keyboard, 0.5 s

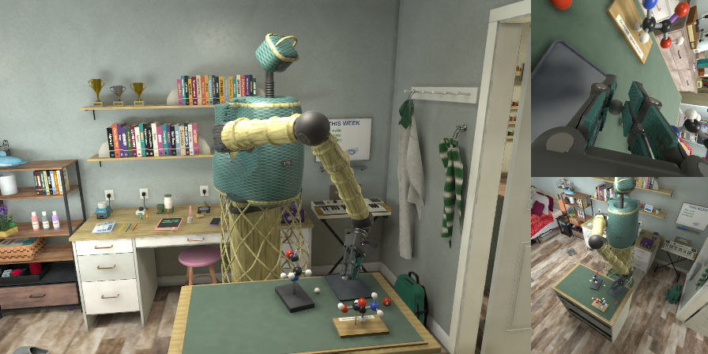R 301 680 1218, -34 65 -68, -73 -64 -25, 20. Camera 769, 0 25 97, 100 1 0

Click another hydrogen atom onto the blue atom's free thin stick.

> a30 r4 w11 i6 q14 j13 x20
